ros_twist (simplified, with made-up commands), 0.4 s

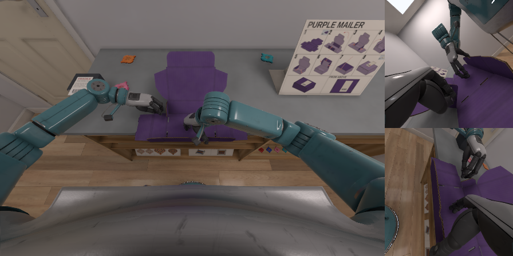R 372 -18 793, -19 -20 -96, 68 67 -28, 96, tips 16 -8 123, 21 106 124, 4 106 126. L 471 142 812, 3 -51 -86, 2 86 -51, 0, tips 14 -42 120, 21 -47 124, 5 -47 123. Base. Head 0 63. Camera 154 -1 1281, 45 0 -89, 0 -100 0

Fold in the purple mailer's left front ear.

right_twist: {linear: {x: 0.000, y: 0.000, z: 0.000}, angular: {x: 0.00, y: 0.00, z: 0.00}}
right_gripper: {position: 0.096}
right_thumb: {thumb_x: 0.000, thumb_y: 0.000, thumb_z: 0.000}
right_index: {index_x: 0.000, index_y: 0.000, index_z: 0.000}
right_middle: {middle_x: 0.001, middle_y: 0.003, middle_z: -0.002}
left_twist: {linear: {x: 0.009, y: 0.057, z: 0.027}, angular: {x: -0.04, y: 0.05, z: 0.00}}
left_gripper: {position: 0.002}
left_thumb: {thumb_x: -0.002, thumb_y: 0.029, thumb_z: 0.009}
left_index: {index_x: 0.004, index_y: -0.020, index_z: 0.010}
left_middle: {middle_x: -0.002, middle_y: -0.009, middle_z: 0.006}
cmd_vel: {linear: {x: 0.000, y: 0.000}, angular: {z: 0.000}}
head: {pan: 0.00, tilt: 0.00}
